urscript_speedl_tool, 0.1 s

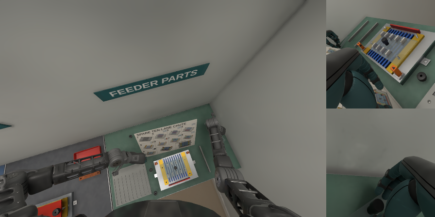R 442 953 169, 0 100 0, 95 0 -31, 34, tips 15 22 124, 23 71 125, 7 72 125, -10 40 66. L -150 852 -44, 0 100 1, -100 0 5, 18, tips 15 -24 124, 15 -70 126, 7 -44 74, -10 -40 66. Base. Head 0 69. Camera 992, 0 93 36, 100 0 0

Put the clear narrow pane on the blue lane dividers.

speedl(in_tool([-0.002, 0.001, 0.008, 0.00, 0.00, 0.00]), a=5) # right
rq_move(164) # right
set_thumb([0.000, 0.000, 0.000]) # right
set_index([0.000, 0.000, 0.000]) # right
set_middle([0.000, 0.000, 0.000]) # right
set_ring([0.000, 0.000, 0.000]) # right
speedl(in_tool([0.000, 0.000, 0.000, 0.00, 0.00, 0.00]), a=5) # left
rq_move(207) # left
set_thumb([0.000, 0.000, 0.000]) # left
set_index([0.000, 0.000, 0.000]) # left
set_middle([0.000, 0.000, 0.000]) # left
set_ring([0.000, 0.000, 0.000]) # left
set_base([0.000, 0.000, 0.00])
set_head([0.00, 0.00])
